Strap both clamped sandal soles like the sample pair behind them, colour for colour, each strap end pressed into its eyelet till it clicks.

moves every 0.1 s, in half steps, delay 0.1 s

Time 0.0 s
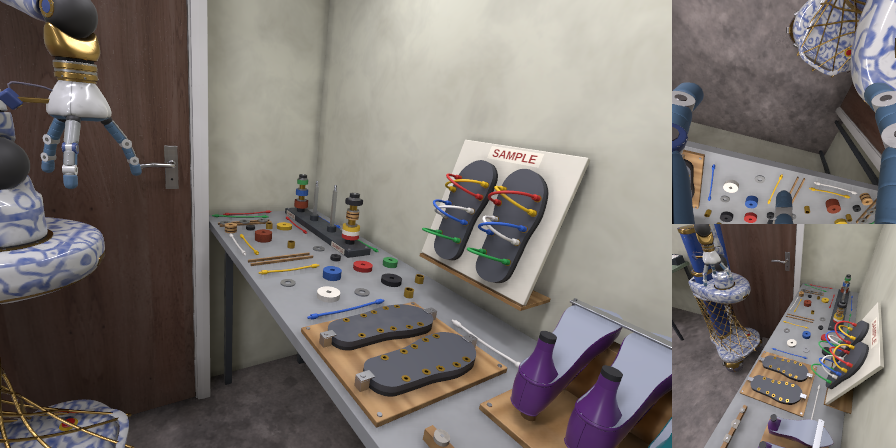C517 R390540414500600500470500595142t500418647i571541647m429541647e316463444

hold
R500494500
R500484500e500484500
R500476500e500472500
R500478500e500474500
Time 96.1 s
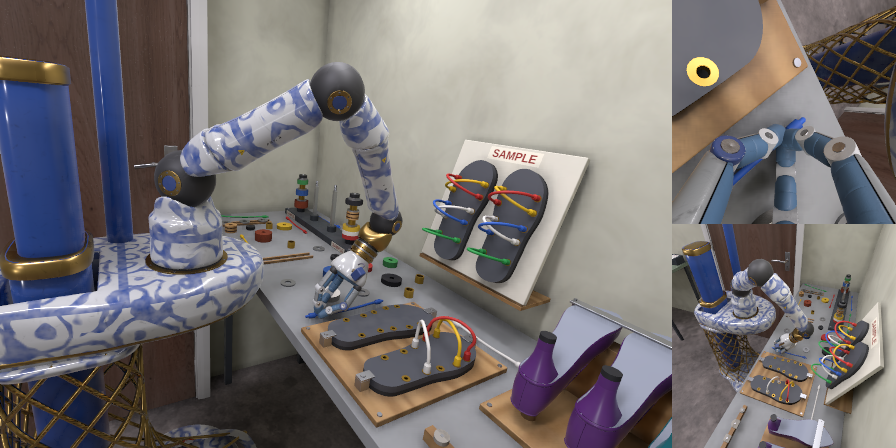C517 R499612436448579469422470554000t500494648i502503644m492507648e498497422

R500502500
Rt500523485i480486483m529481477
Rt500526482i477485479m532479472
R500490500t500527481i476484478m533479471
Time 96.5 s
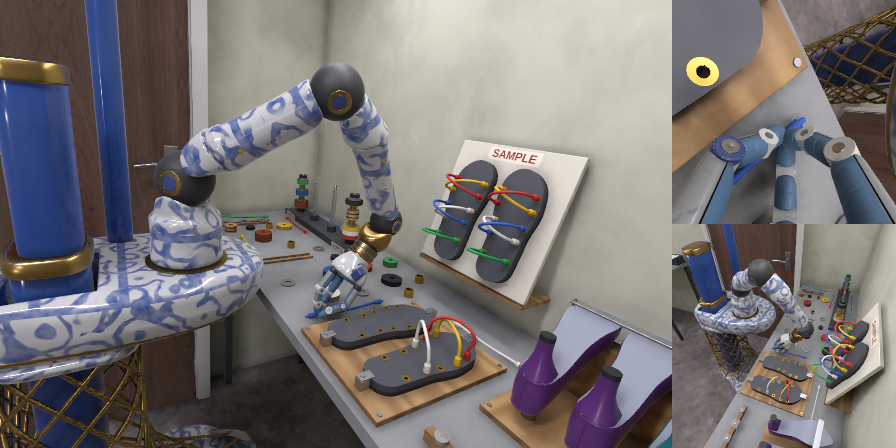C517 R499612436448579469422470554000t500494648i502503644m492507648e498497422

R502460499i475484477m534479470
R505430496500504500500t500528480i475483476m534478469
R511410494502510499500t500524484i479486482m530481475
R517412489502520496500t500523485i480487483m529481477
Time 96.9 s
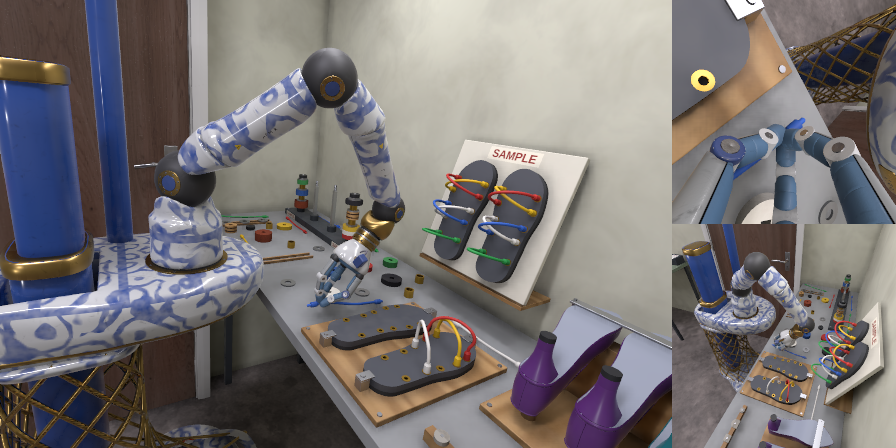C517 R500602436447579470423470556000t500494648i502503644m492506648e494492421

R521426485504534492500t500527481i477484478m533479471
R526440484505544491500t500530478i473483473m536477466
R530450483505548491500t500532476i471481470m538476462
R534458482502548490500t500532475i471481469m538476461
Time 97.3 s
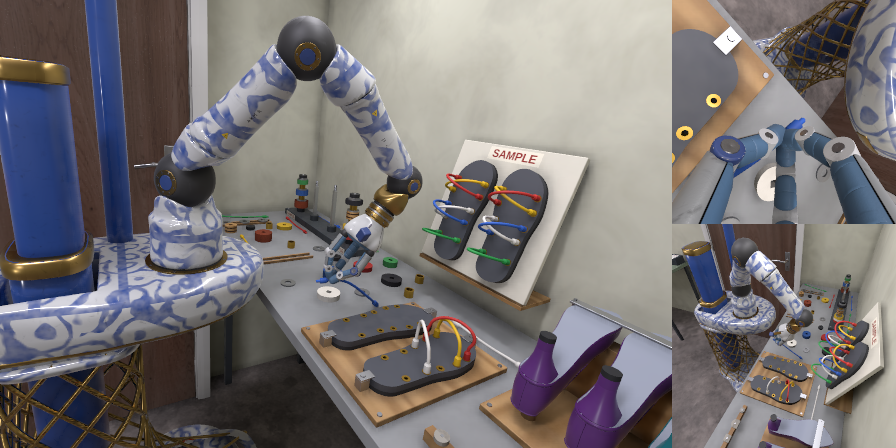C517 R504588433447584485437473573000t500494648i502503644m492506648e484482417

R539462481501548489500t500533475
R542466481501548489500t500529479i475483475m535478468
R546470480500546487500t500523485i481487483m529481477
R549474481498546488500t500520488i485489488m525484482
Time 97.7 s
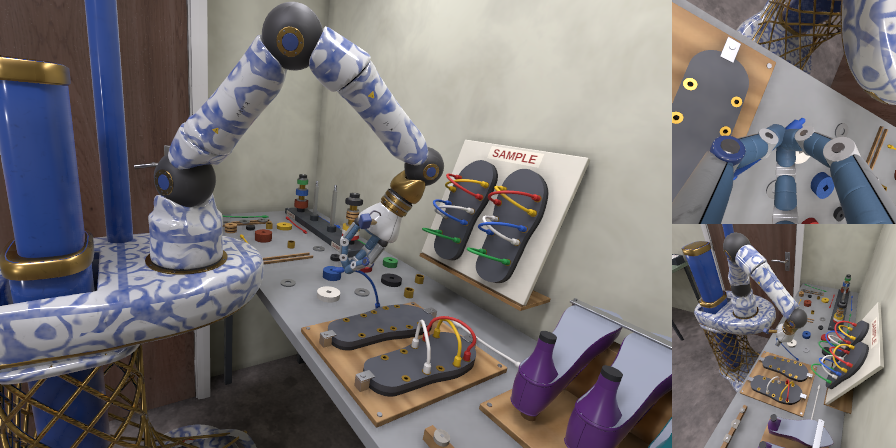C517 R513580430452588504463476590000t500494648i502503644m492507648e479478413

R549476481498548488500m525484481
R549478478496548488500
R549480478496546488500
R550482479494546489500
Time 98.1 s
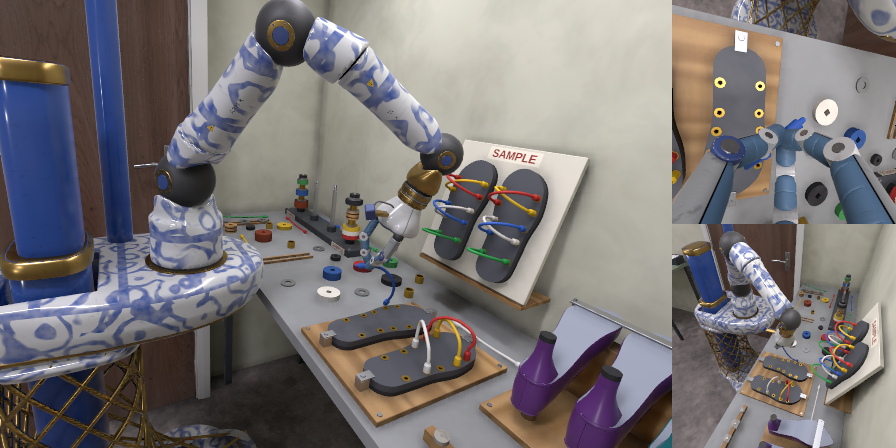C517 R524575426463592516493480598000t500494648i502503644m492507648e477477411

R551484477494548489500
R549486475494548489500
R547486475492546491500
R547488475491546492500
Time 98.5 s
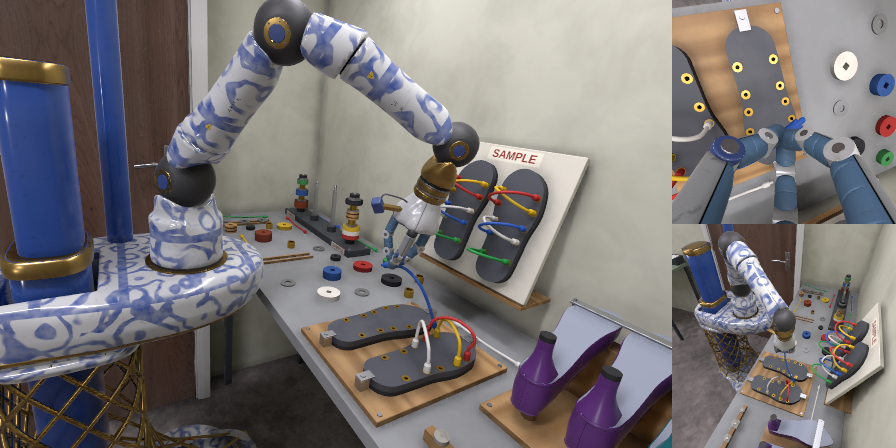C517 R534572421477595522525484595000t500494648i502503644m492507648e476477410

R544490475491546492500
R543492473490548490500
R541490471489548493500
R538492471488546495500
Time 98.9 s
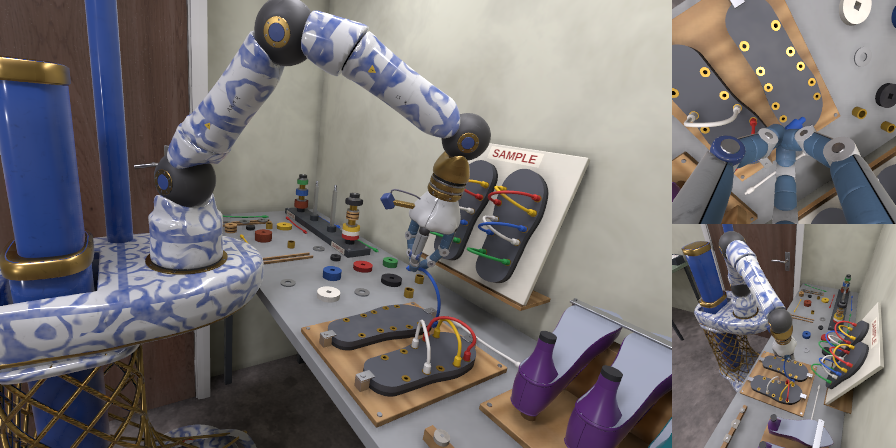C517 R544570416489597521556488582000t500494648i502503644m492507648e476477410

R534494469488546495500
R532494469487548497500
R530496468487548497500
R529498469487546497500
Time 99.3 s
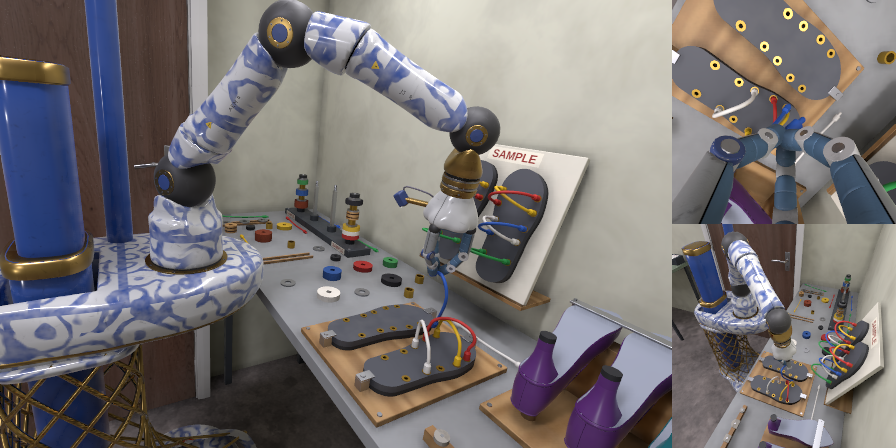C517 R551569409497599515580493560000t500494648i502503644m492507648e478478412

R526498468487546500500
R522498469488546502500
R520500468488548502500
R516500469487546503500
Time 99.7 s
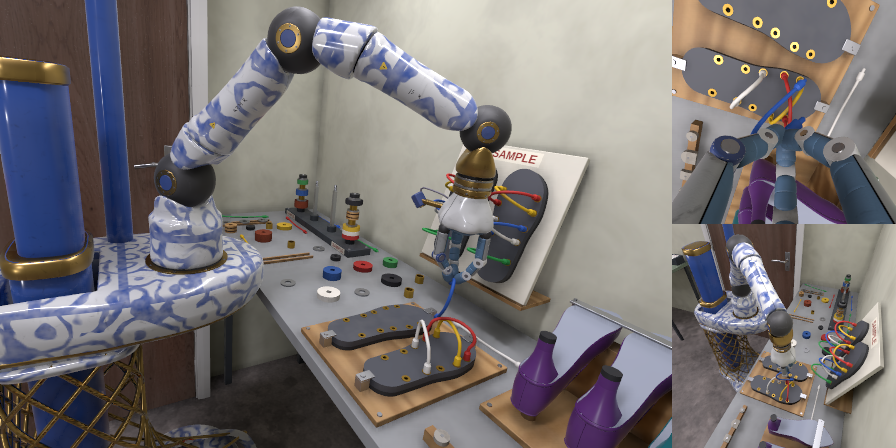C517 R557569402501600506595497530000t500494648i502503644m492507648e481479414

R514500470487546503500e518514506
R513502471488546504500
R508504472489548506500
R505504475489546506500
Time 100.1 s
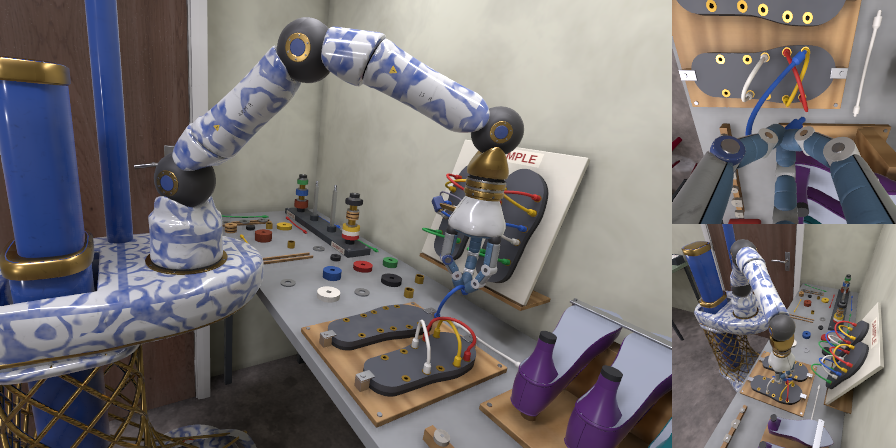C517 R559569396498600498600502497000t500494648i502503644m492507648e484483415

R503506475491548508500
R499506477491546508500
R496508480490546510500
R493508482492546509500e519522495
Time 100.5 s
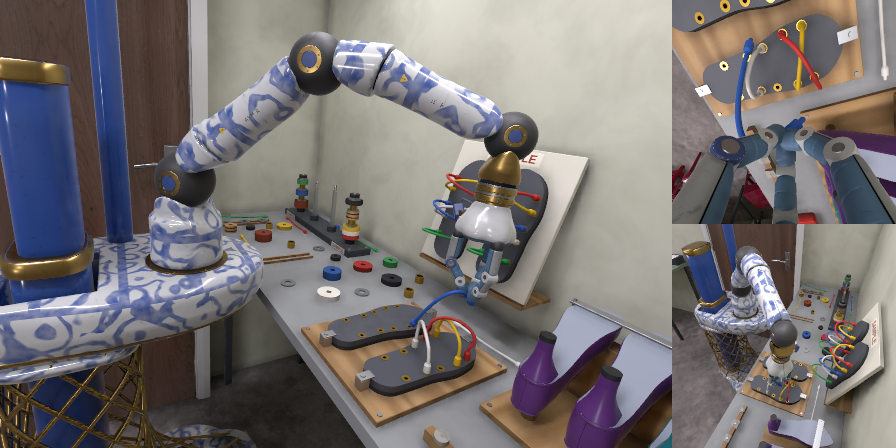C517 R559570390491599493593506464000t500494648i502503644m492507648e489487417

R490508482493548511500
R486510483495546512500t500522486i482488485m527482479
R486510486496546511500t500520487i484489487m525483481
R484512487496546511500
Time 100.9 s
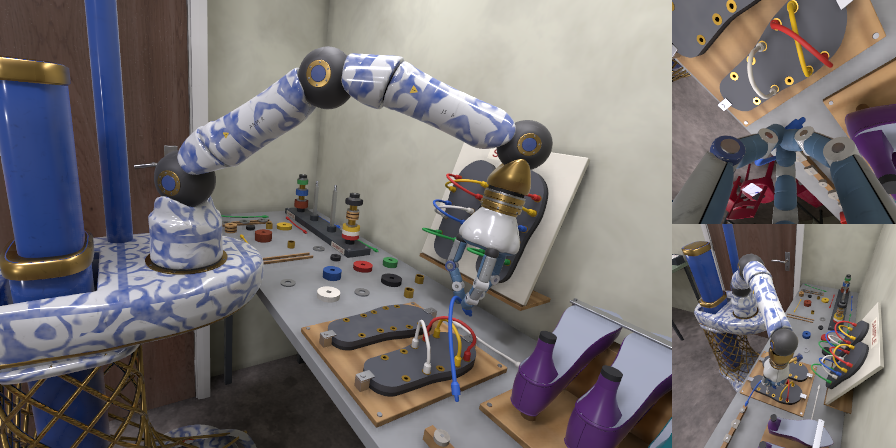C517 R557572387480598493575511434000t500493648i502503644m492507648e493492416

R483512488497548513500
R482514491499548514500
R482514494500548513500
R483514495502546512500
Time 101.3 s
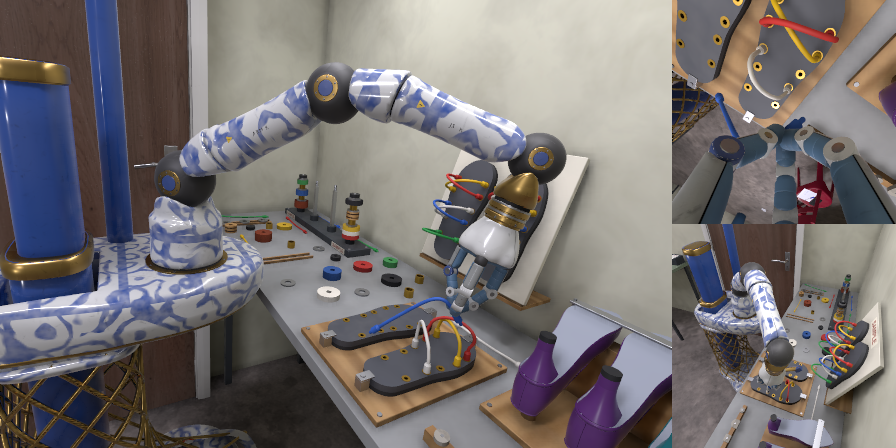C517 R553575385471596500547515413000t500493648i502503644m492506648e497498414

R485516497502546512500
R487518497503546513500
R489518499504546512500
R497526505507538515500
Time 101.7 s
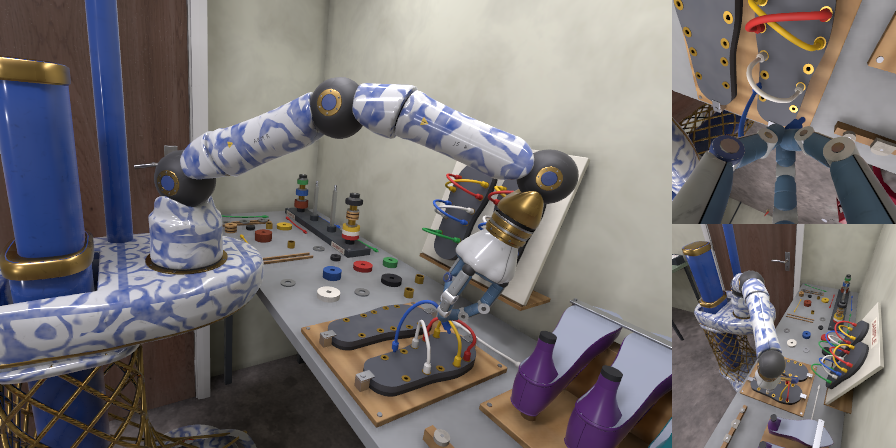C517 R550578385465593513514519403000t500493648i502503644m492506648e499503410

R511544514511522520500
R522560518512508524500t500522486i483488485m527483479
R520564518510500518500t500526483i479486481m531480474
R511556514t500529479i475484476m534478468
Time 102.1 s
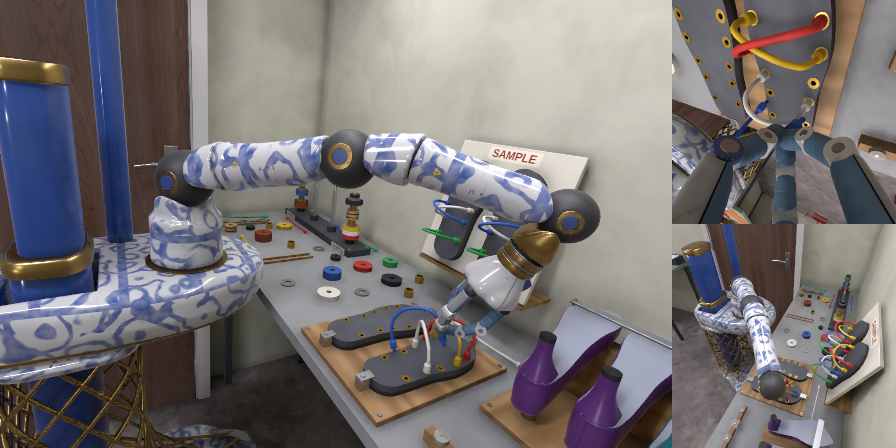C517 R553588388454586524497525403000t500493648i502503644m492506648e505523405

R504534507t500528480i476484477m534479469
Rt500523485i482488485m527482478e499536493
Rt500520487i485489488m525484481e499522493
Re499522493
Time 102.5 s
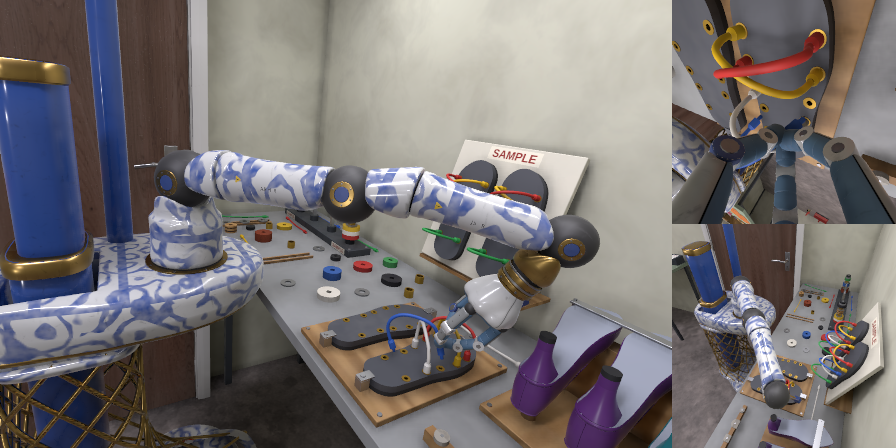C517 R553593389453585525497527404000t500493648i501503644m492506648e507537403

Re499522493
Re499522493
hold
hold
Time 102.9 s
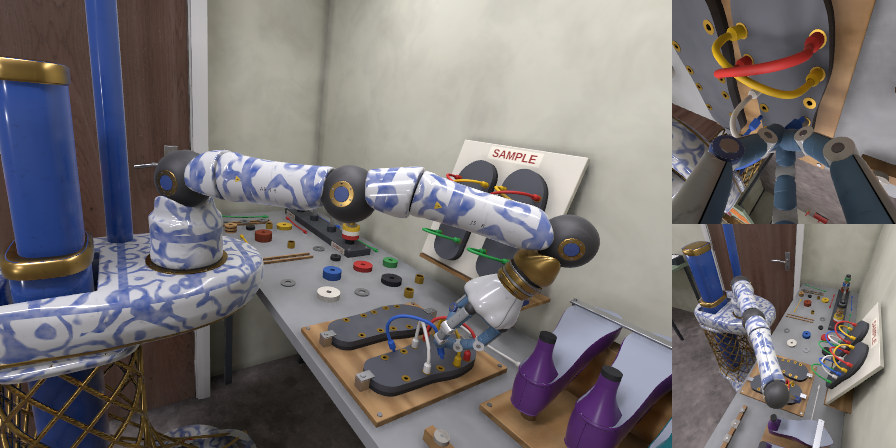C517 R553593389453585525497527404000t500493648i501503644m492506648e507537403

hold
hold
hold
hold
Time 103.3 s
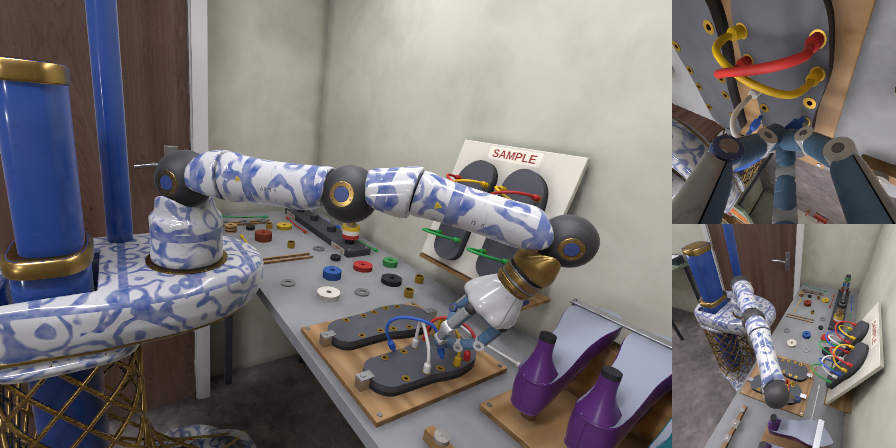C517 R553593389453585525497527404000t500493648i501503644m492506648e507537403

hold
hold
hold
hold
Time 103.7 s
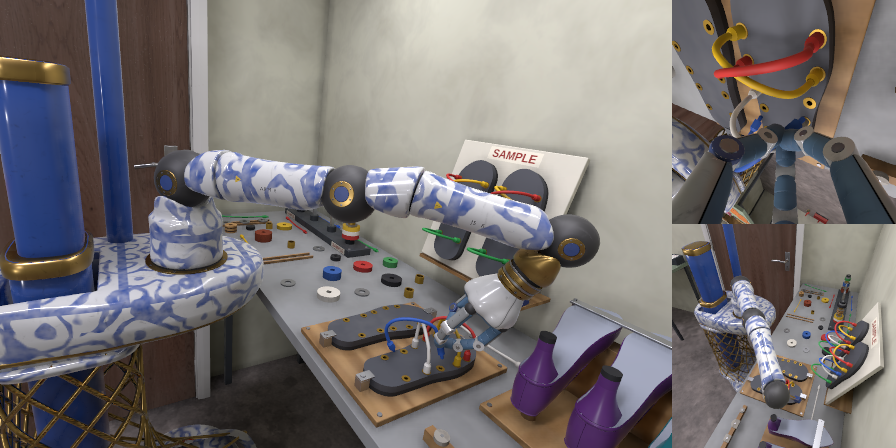C517 R553593389453585525497527404000t500493648i501503644m492506648e507537403

hold
hold
R508510504501502492500
R509520508499504483500
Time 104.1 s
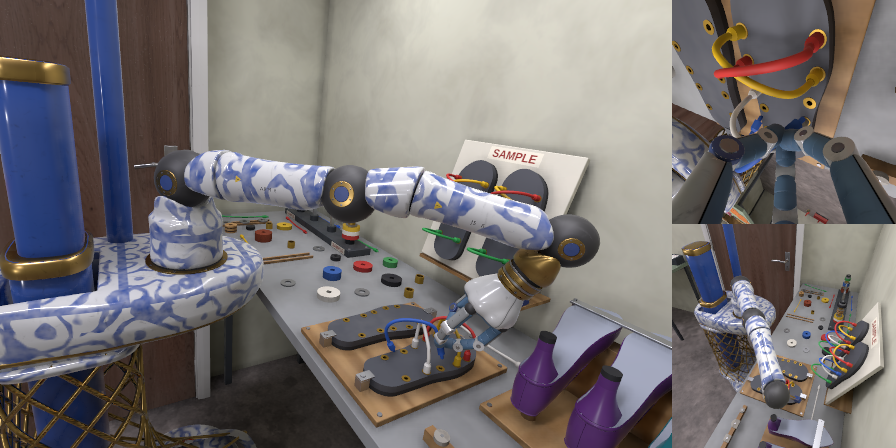C517 R554594389454585525497527404000t500493648i501503644m492506648e507537403

R501520507499502486500t500522486i483488486m527483479
R494514502t500526483i479486481m531480474
R496512498
R496512498499500498500t500521488i485490488m525484482
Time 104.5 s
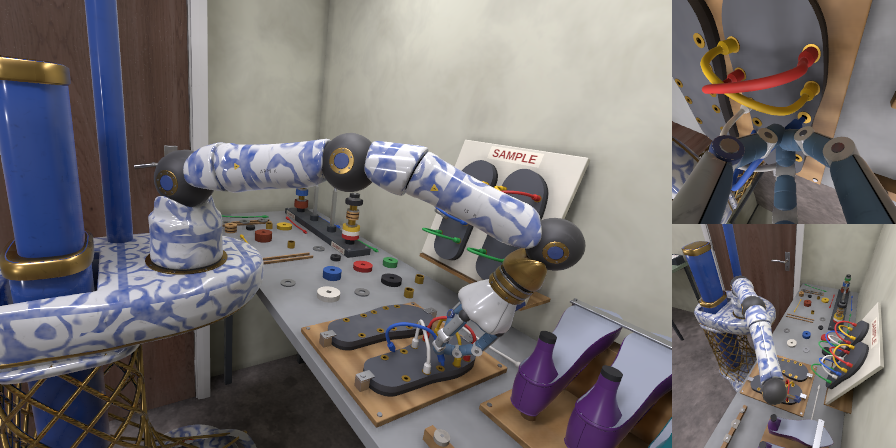C517 R554598390460588525498527404000t500493648i501503643m492506648e506524406

R497512500m525484481
R500510500
R506508498496500495500t500522486i483488486m527483479
R509506495494500489500t500525483i480487482m530481474
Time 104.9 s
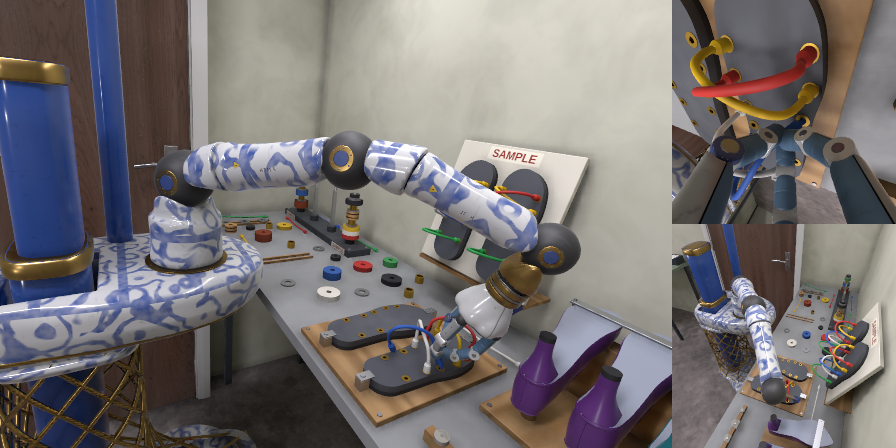C517 R554600390461589525498526403000t500493648i501502643m492506648e506524406

R512504493491500486500t500522487i484489487m526483480
R512506493490500485500t500517490i489492492m521486485
R511508491490500485500t500513493i494495496m516489490
R511510491490500485500t500509496i499498499m510493494
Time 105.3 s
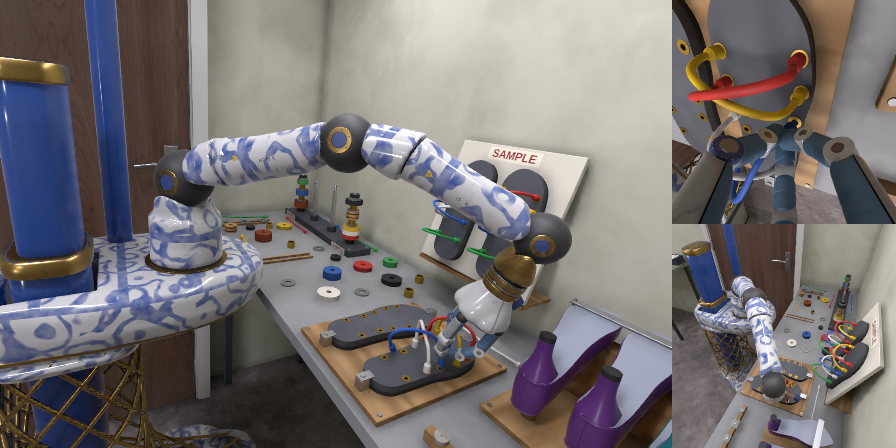C517 R555599389469593520500521402000t500493648i502502644m492505648e505517408

R511510491490500485500
R509510492490500485500
hold
R502512496496500495500
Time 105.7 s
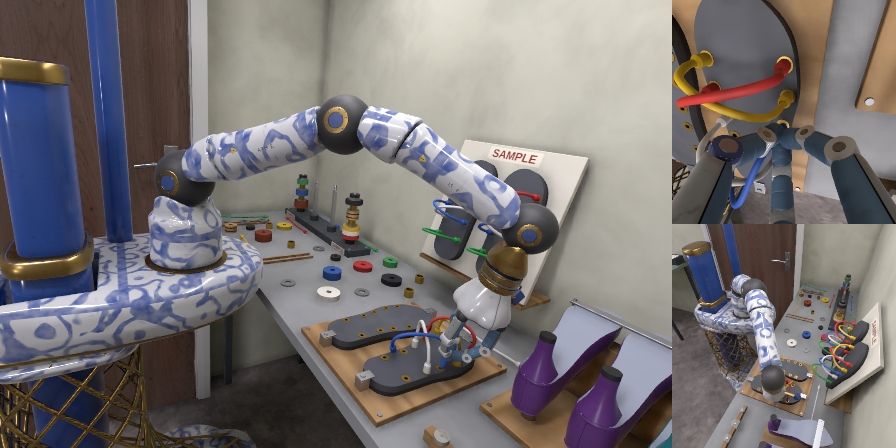C517 R558599388479597514502515401000t500492648i503503644m491503648e503510410

hold
hold
hold
R497512500
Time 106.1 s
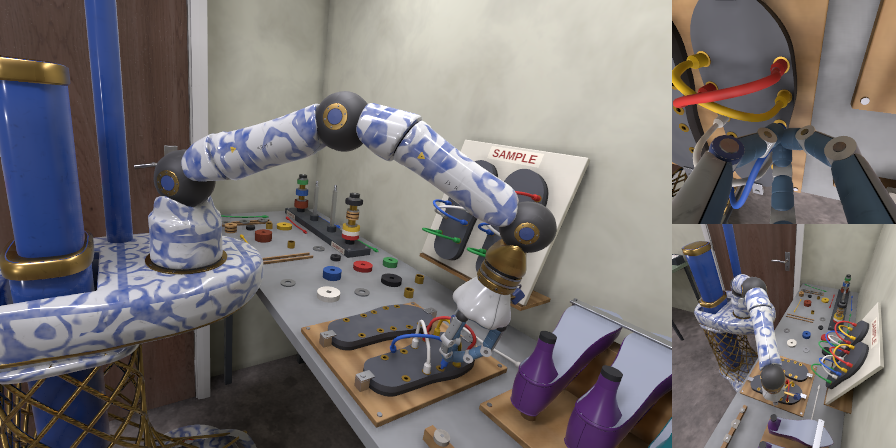C517 R558599387479597513502514401000t500492648i503503644m491503648e502509411

R491512502497500500500t500506496i500498499m508497495
R483510504t500498498i506502502m501501498
R478508505497500500500t500492499i510504503m496504499
R484508503497500500500t500492499i510504502m496504499
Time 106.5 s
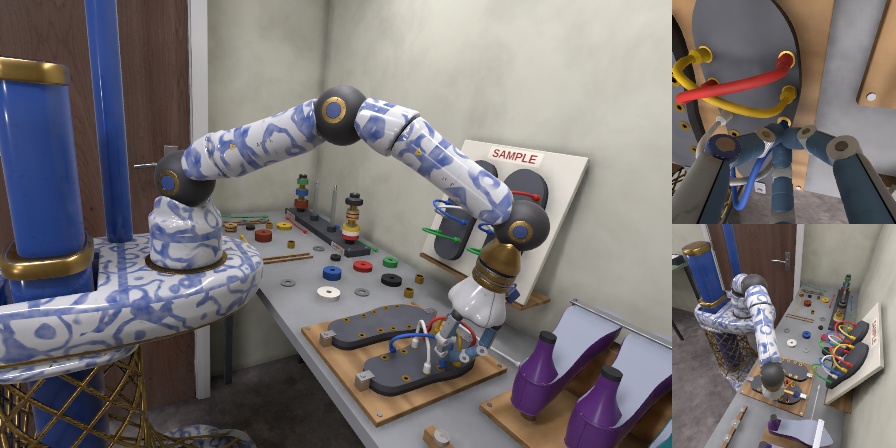C517 R555599388479597512502513401002t500491647i505504645m490504647e501506412

Rt500493500i507503501m496504500
Rt500497500m498502500
hold
Rt500501500
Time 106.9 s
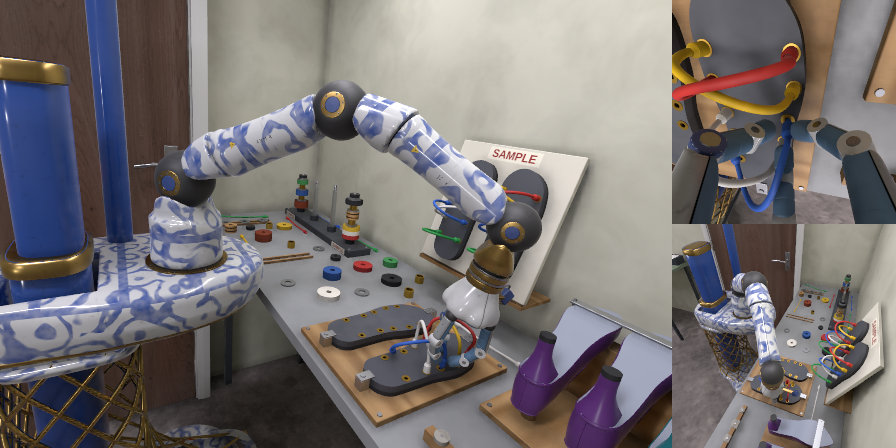C517 R554600388480597511502512401017t500483647i514508646m486508646e500504413

hold
hold
hold
hold
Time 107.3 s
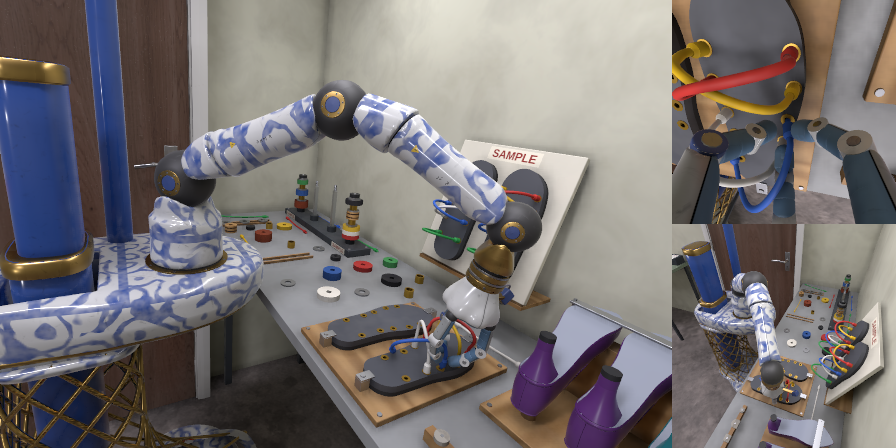C517 R554600388480597511502512401016t500484646i514508646m486508646e500504413

hold
hold
hold
hold
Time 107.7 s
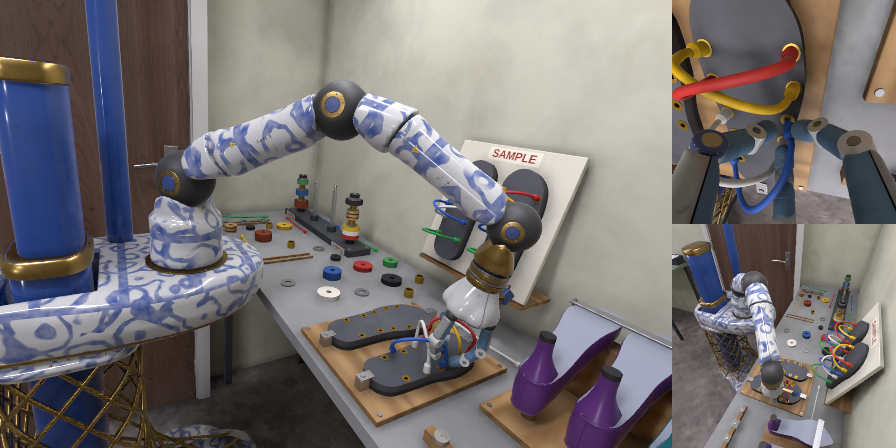C517 R554600388480597511502512401016t500484646i514508646m486508646e500504413

hold
hold
hold
R500496500t500499500m499500500
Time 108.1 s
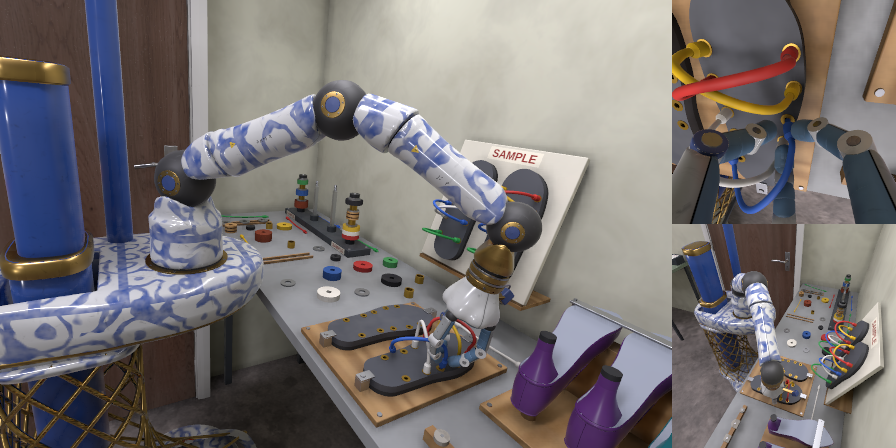C517 R554600388480597511502512401016t500484646i514508646m486508646e500504413

R500478500t500497500i502501500m498501500
R500458500
R500444500
R500442500
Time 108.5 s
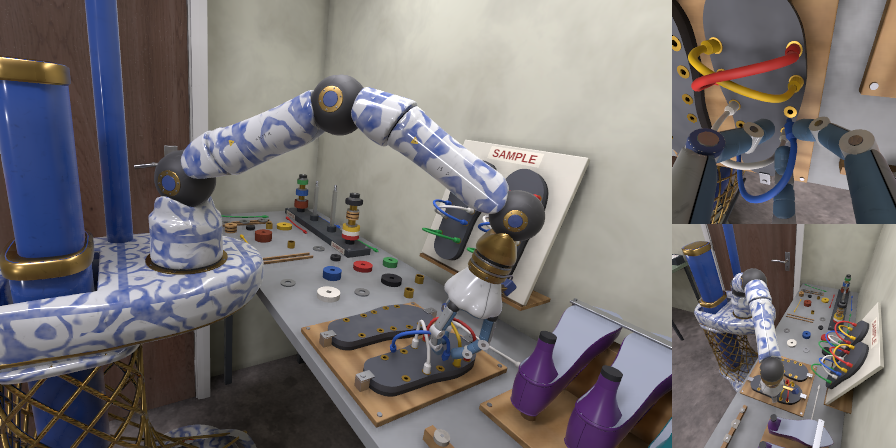C517 R554594388480597511502512401020t500482646i515509646m485509646e499502413

R500446500
R498456501
R498476501
R500492500
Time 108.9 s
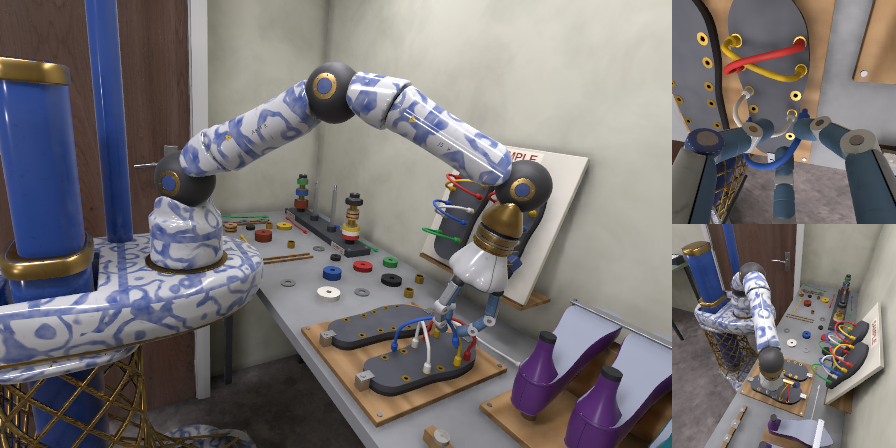C517 R554584388480597511502512401021t500481647i516509646m484509646e497498414

hold
hold
hold
R494488499505492496500
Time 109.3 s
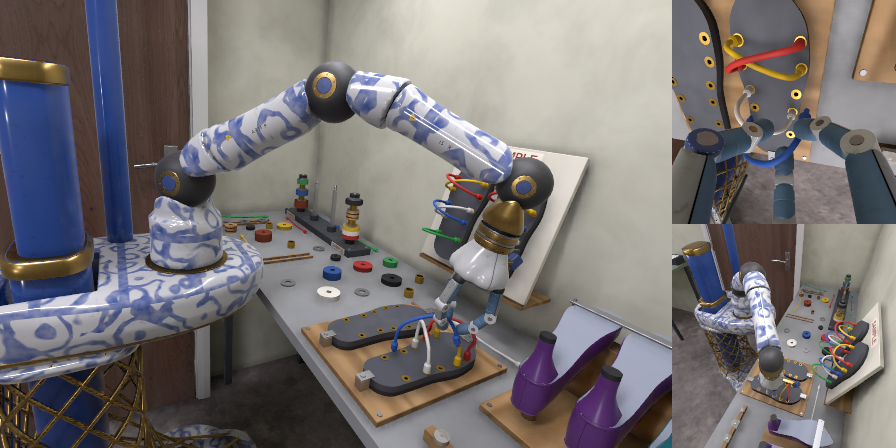C517 R554584388480597511502512401021t500481647i516509646m484509646e497497414

R490476498511482494500
R485476497520470489500
R485488497524462485500
R483496495527458483500
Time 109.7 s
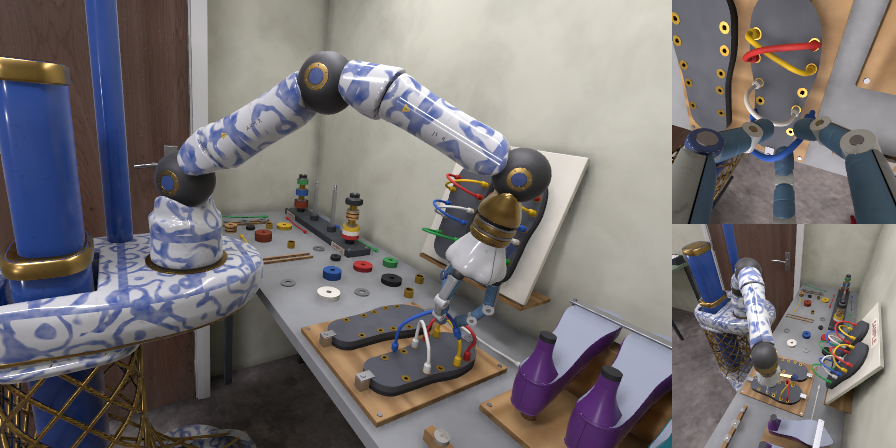C517 R552580388483597518518521404021t500481647i516509646m484509646e494494412

R481498495528454480500
R481502495528454477500
R482504497527456476500
R482506497525456474500
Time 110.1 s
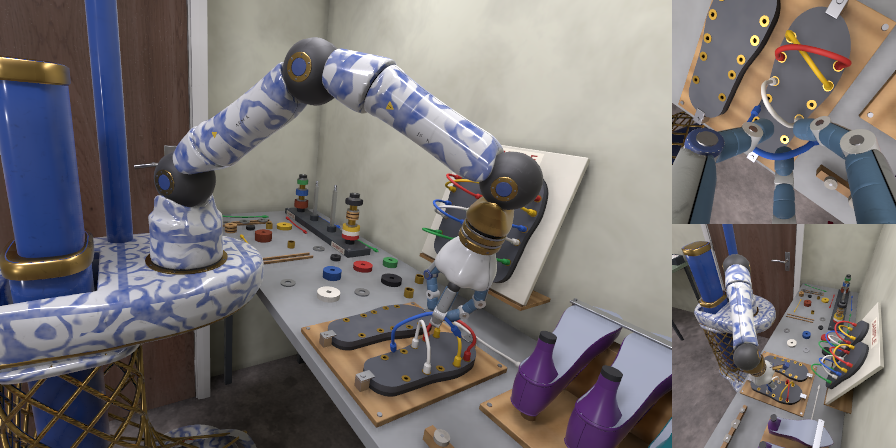C517 R548580388490594532551532420021t500481647i516509646m484509646e489491404

R481508495524458473500
R479510496524458473500
R481512495523458471500
R481514495523458468500
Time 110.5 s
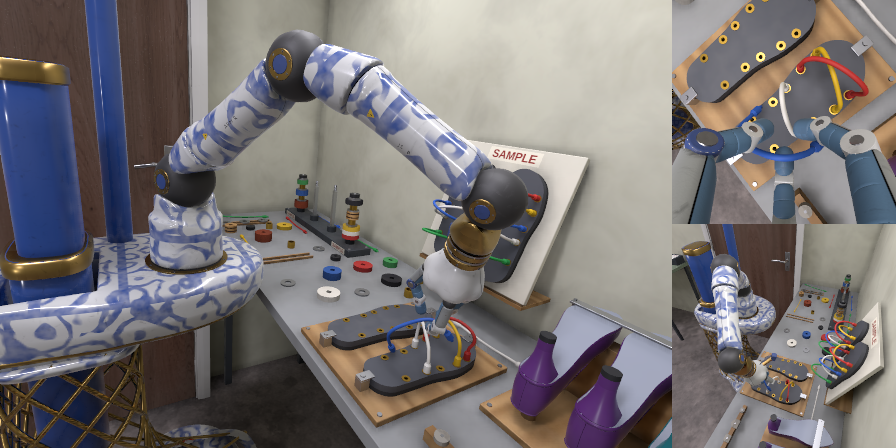C517 R545582388496589546578531446021t500481647i516509646m484509646e484491396

R481514495521460465500
R482516497521462465500
R482518497519462464500
R482520497520462461500
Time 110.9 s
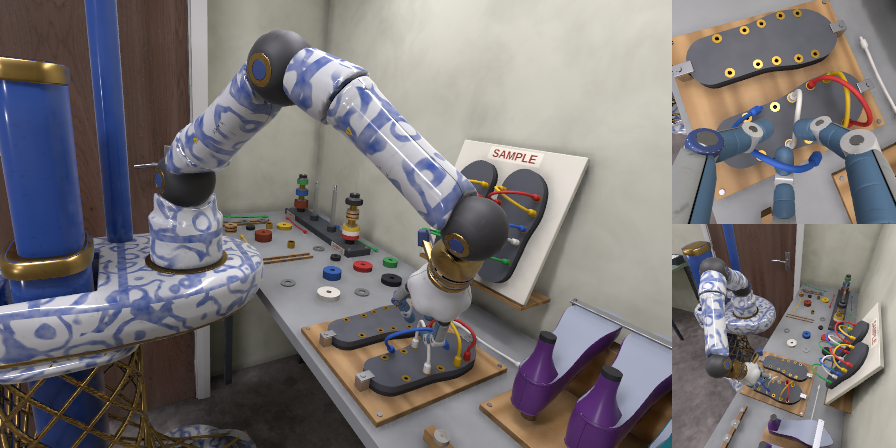C517 R541585387503581558596515475021t500481647i516509646m484509646e479492387

R481522495518464459500
R482522497518466459500
R485524497516468459500
R487526497514470460500
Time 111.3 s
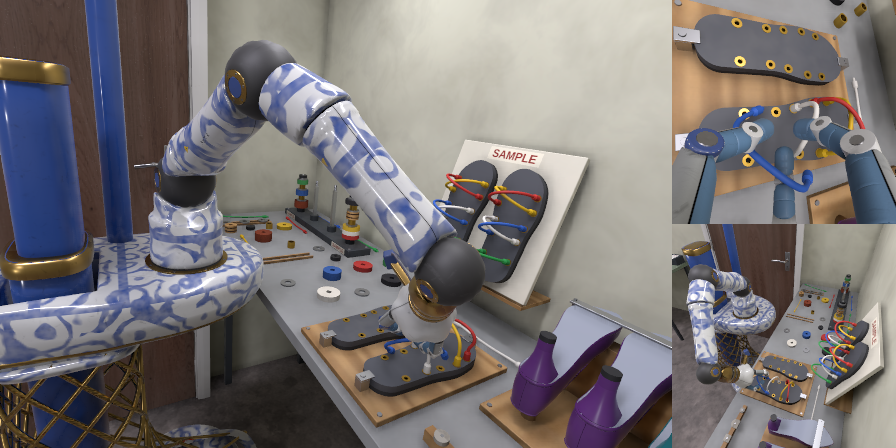C517 R537589387509571570599487501021t500481647i516509646m484509646e475498378

R487526497514474463500
R490528498510480471500
R493526498506488479500
R497518500504494489500
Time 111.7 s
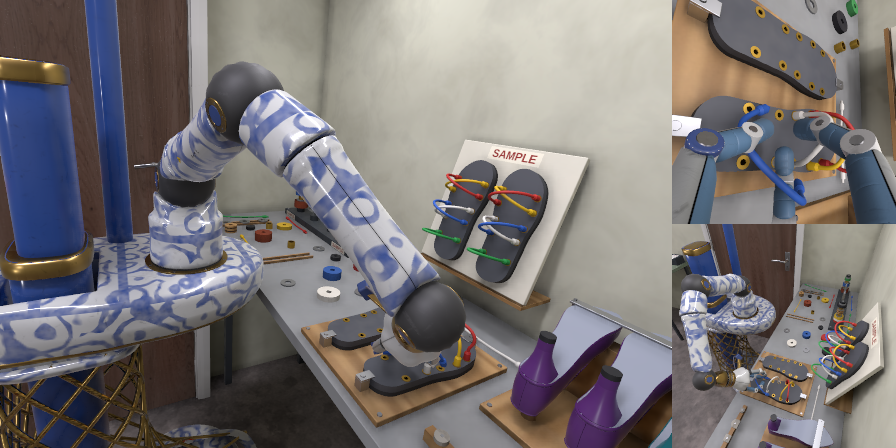C517 R535595387512563577592463515021t500481647i516509646m484509646e471505370

hold
hold
hold
hold
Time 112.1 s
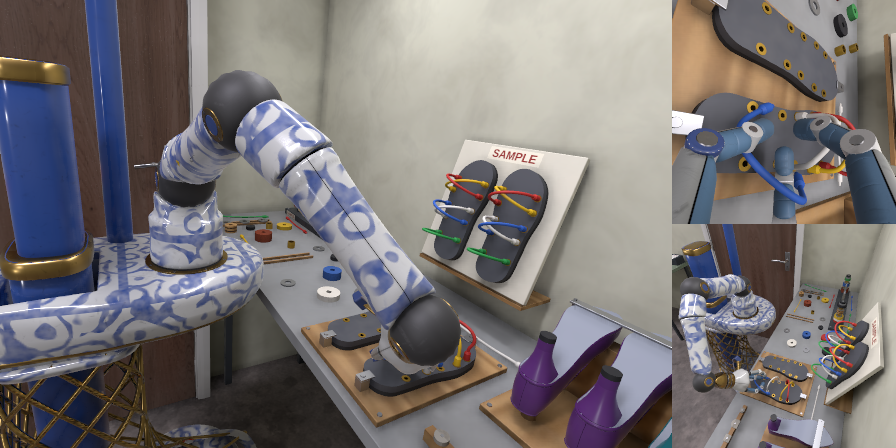C517 R535596387513561578590460516021t500481647i516509646m484509646e471507368

R489506506494508502500
R480514514491518505500
R476518517488526504500
R479518515488530504500
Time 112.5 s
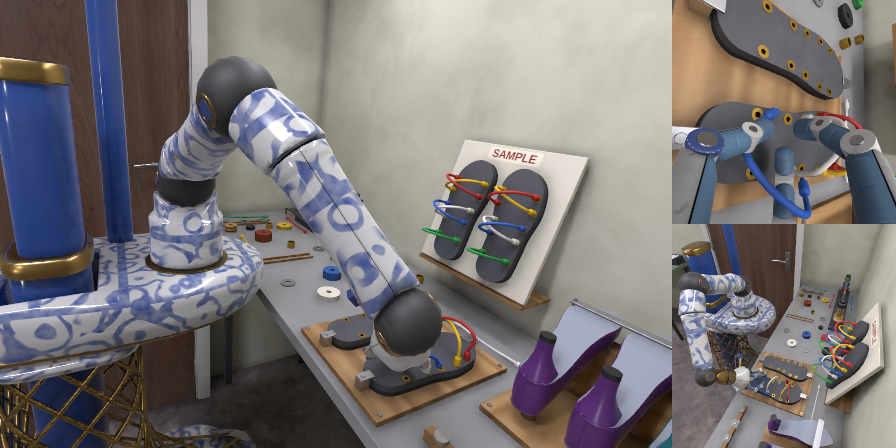C517 R533598389518565574592463510021t500481647i516509646m484509646e469504369

R482516512488532504500
R486516511490532503500e468468505
R492514509491526502500
R497514505494520502500
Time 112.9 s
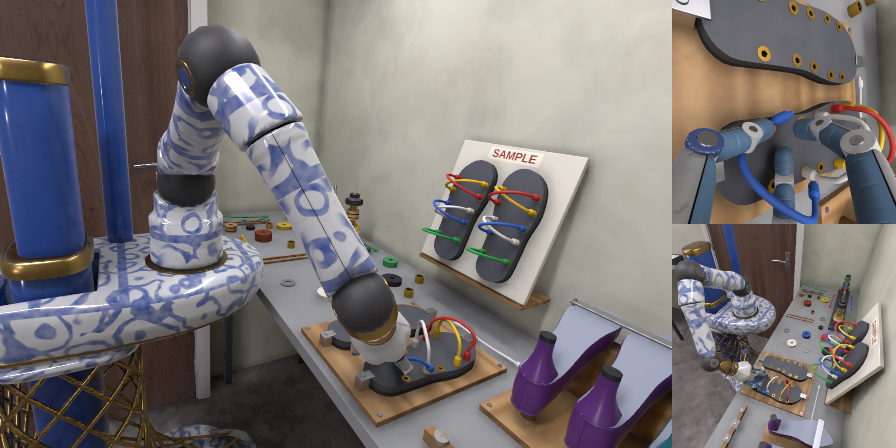C517 R530602391532571563593465492021t500481646i516509646m484509646e463496371

R498508504498512501500
hold
R504504502t500497502
Rt500496502
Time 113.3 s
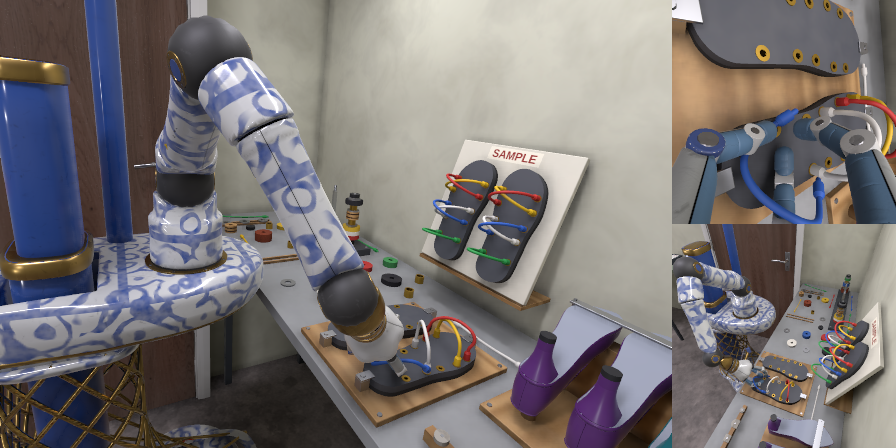C517 R529603391536572560593466485019t500484645i516509646m484509646e460494371

hold
Rt500496502
Rt500501502i496498500m504498500
Rt500502501
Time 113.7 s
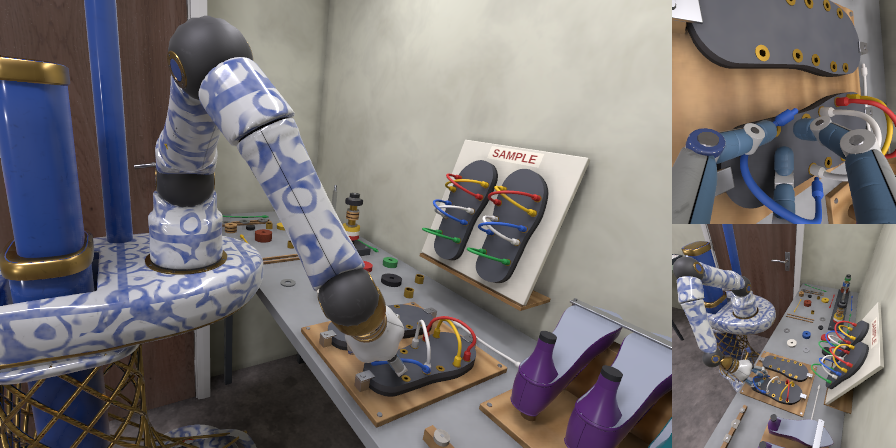C517 R529603391536572560593466485019t500484645i516509646m484509646e460494371

Rt500502501i496498500m504497500
Rt500498501i496498500m504497500
Ri496498500m504497500
Ri496497500m504497500
